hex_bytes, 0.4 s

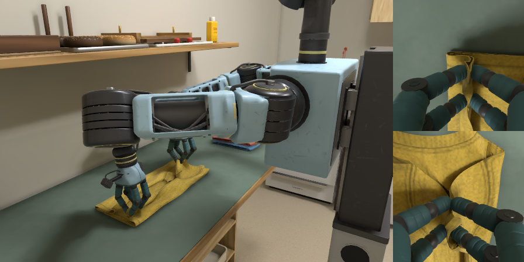R -49 447 1011, 12 99 -8, 84 -15 -52, 0, tips 19 -14 128, 19 0 125, -19 -3 129, -19 -19 130. L -174 474 728, 15 98 -9, -83 17 53, 0, tips 18 18 129, 19 3 128, -19 3 128, -19 19 129. Base. Camera 1315, 0 32 95, 100 1 0

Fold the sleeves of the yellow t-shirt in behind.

8047348D67D97ED818FFF8008008008008008008008008008008008007F984D85883E8087FBFFF800800800800800800800800800800800800800800800
